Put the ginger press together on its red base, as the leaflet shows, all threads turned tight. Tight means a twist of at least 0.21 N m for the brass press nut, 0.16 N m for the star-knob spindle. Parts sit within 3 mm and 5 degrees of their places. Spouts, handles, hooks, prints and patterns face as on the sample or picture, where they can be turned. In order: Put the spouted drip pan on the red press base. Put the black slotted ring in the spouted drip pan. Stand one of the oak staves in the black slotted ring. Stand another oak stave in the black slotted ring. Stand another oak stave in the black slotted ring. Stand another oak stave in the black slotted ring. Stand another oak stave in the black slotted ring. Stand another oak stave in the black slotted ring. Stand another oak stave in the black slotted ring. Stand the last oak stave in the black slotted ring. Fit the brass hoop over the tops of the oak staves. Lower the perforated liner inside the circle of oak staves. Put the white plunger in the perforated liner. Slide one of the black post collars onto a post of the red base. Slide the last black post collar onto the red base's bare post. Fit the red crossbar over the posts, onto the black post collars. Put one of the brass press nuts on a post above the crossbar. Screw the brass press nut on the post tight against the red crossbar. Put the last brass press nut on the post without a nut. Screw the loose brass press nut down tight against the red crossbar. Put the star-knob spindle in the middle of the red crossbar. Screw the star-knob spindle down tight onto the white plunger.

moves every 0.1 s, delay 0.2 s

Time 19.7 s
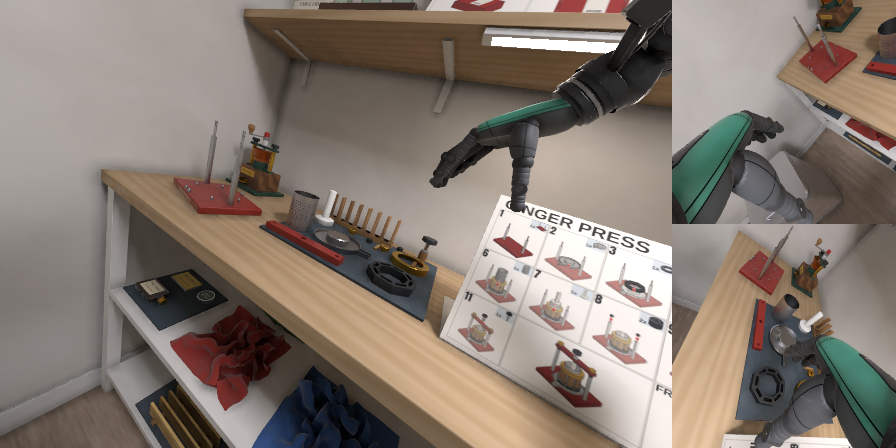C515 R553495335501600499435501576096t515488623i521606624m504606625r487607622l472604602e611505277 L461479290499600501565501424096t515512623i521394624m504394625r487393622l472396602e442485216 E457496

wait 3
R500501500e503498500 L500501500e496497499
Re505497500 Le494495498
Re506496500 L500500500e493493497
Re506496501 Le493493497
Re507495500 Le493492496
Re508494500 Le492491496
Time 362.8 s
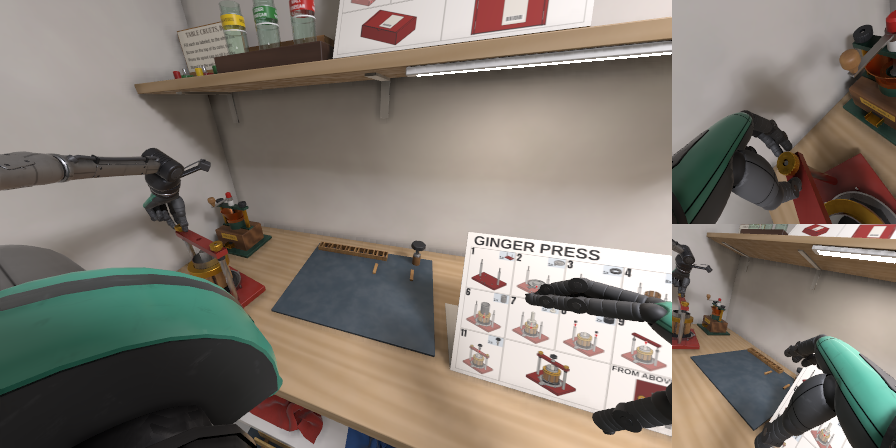C529 R560564287452577542487447584096t515488623i521606624m504606625r487607622l472604602e607555167 L379576397499600500592501461032t515477624i524430625m506430625r490460565l479461558e404513305 E546526

L500501499500472499500t499497500m501500500
L501501499500498500500t500497500i500501500
L501500499500522500500i499502500m500503499r500500499
L501498499500540499500t501487496i499507498m499509497r500500498l500500498
L500499498500550499500t502478492i498512496m499514495r500500497
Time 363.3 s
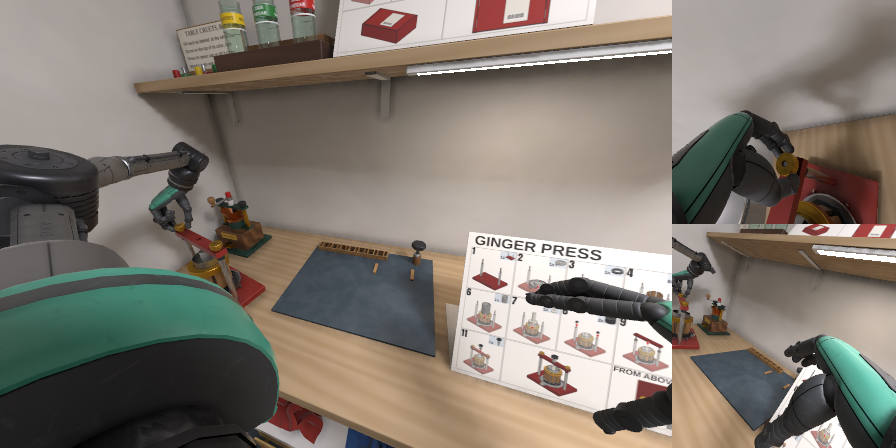C529 R560564287452577542487447584096t515488623i521606624m504606625r487607622l472604602e607555166 L379576398498600500600502503025t515472624i524434626m507431626r490460566l479461559e407517311 E546526

L500500498500554500500t502477492i499512496r500500497l501500497
L500499498500554500500t501479493m500513496r500500497
L500499499500551500500t500480494m500512496r500500497l501499498
L499499499500548500500t499482494i498510497m500511496r500500497l500500498
L499499499500546500500t499485495i498508498m500510496r500500497l500500498
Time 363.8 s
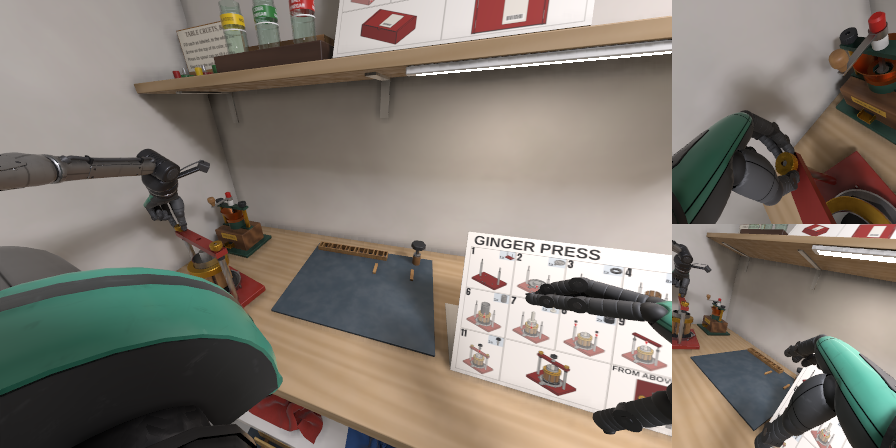C529 R560564287452577542487447584096t515488623i521606624m504606625r487607622l472604602e607555167 L379576397499600500565500424020t517470624i524436625m506434625r491460562l479461556e397514293 E546526

L499500500501546499500t498488496i498507498m500508497r500500497l500500498
L499500500500546499500t498490497i499506498m500507497l500500498
L499499500500548500500t498491498i499505499m499506498r499499498l500499498
L499499500500546500500t499494499i500503500m500504499r500499499l500500499
L499499501501539499500t500499500i500501500m500501500r500500501l500500501
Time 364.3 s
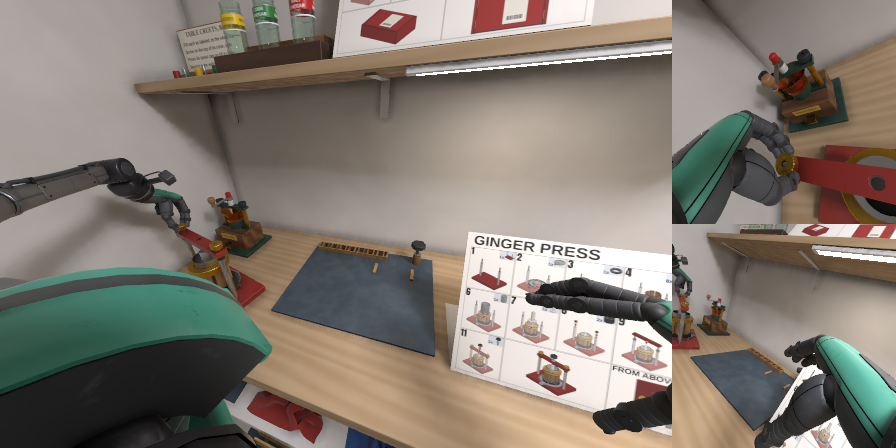C529 R560564287452577542487447584096t515488623i521606624m504606625r487607622l472604602e607555167 L379576397499600499487499401021t516471624i524436625m507434625r491460558l479460553e393531294 E546526

L499499501500529499500t500500499i500499500m500499500
L500500500500515500500t499501500i500498500m500498500
Li499498500m500497500
Lt499501500i500497500m500497500
Lt499504500i500495500m500495500r500500502l500500502
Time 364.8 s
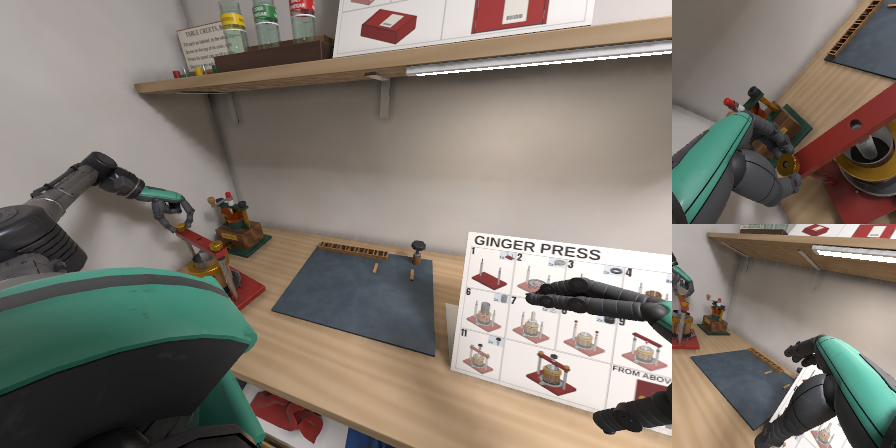C529 R560564287452577542487447584096t515488623i521606624m504606625r487607622l472604602e607555167 L378576397498600500439499420025t517474624i524435625m506433625r491460559l479460554e399535306 E546526

Lt498505500i500495500r500500503l501501503
Lr500500504l501502503
L500499500500495500500t499501500i500498500r499499503l500501503
L499499500500485500500r499499503
L499499499500473500500r500500502
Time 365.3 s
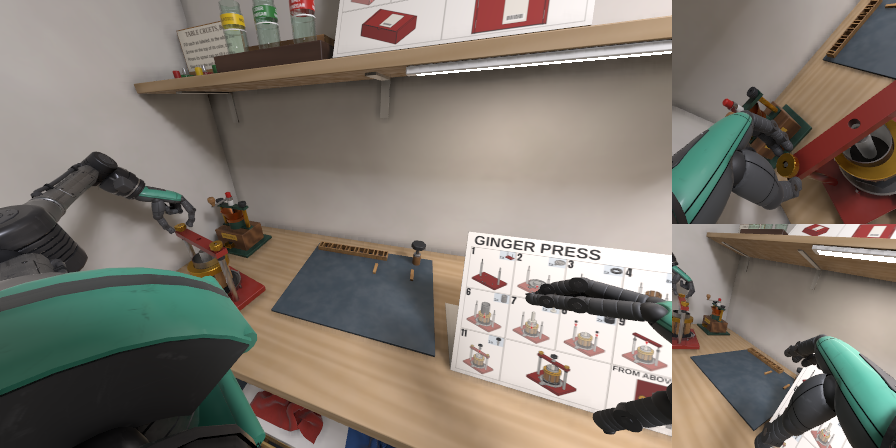C529 R560564287452577542487447584096t515488623i521606624m504606625r487607622l472604602e607555167 L378576397498600500440499420036t515479624i524429625m506428625r491460563l479461557e398535306 E546526

L500500499500462500500r500500502l500500502
L501500499500455500500
L502499500501454499500e498463478
L502499500501454499500
L502500501500454500500
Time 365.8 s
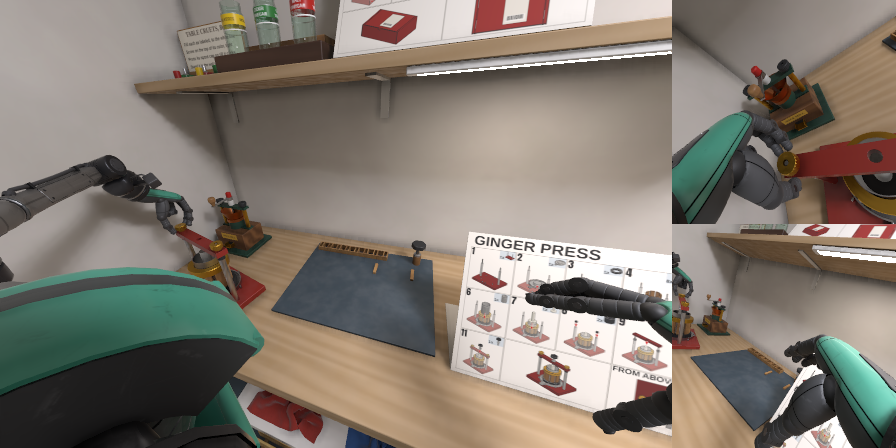C529 R560564287452577542487447584096t515488623i521606624m504606625r487607622l472604602e607555167 L378576397498600499497499400036t515478624i524428625m506428625r490460566l478461559e393525291 E546526

L501500501500454500500
L501500501501453500500
L500500501501451500500
L500500501500451499500
L500500501500451499500t500496500i500504500m500504500
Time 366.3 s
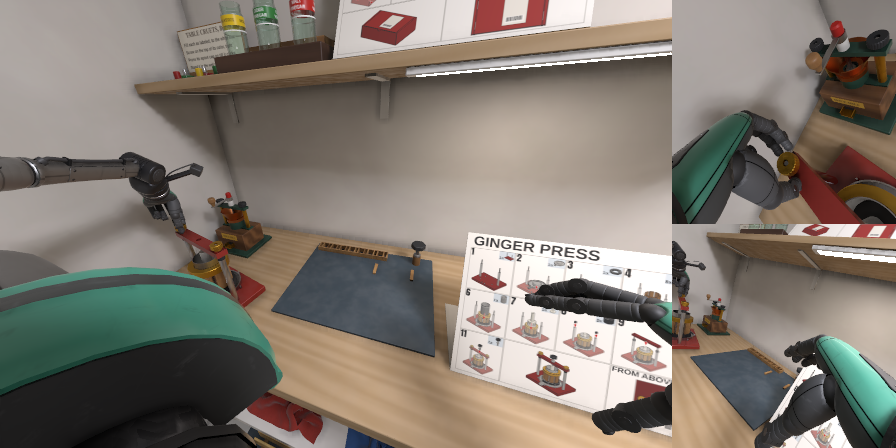C529 R560564287452577542487447584096t515488623i521606624m504606625r487607622l472604602e607555167 L379576397499600500572501430036t515478624i524428625m506428625r490460566l478461560e402509298 E546526

L500500501500451500500t500491500i500510500m500510500
L500500500500454500500t500496500i500504500m500504500
L501501500500462500500t500491498i499504499m500504498r500500499l501499499
L501502499500473499500t502482494i499507497m499507496r500500497l501499497
L500501498500486499500t503473490i498513496m499513494
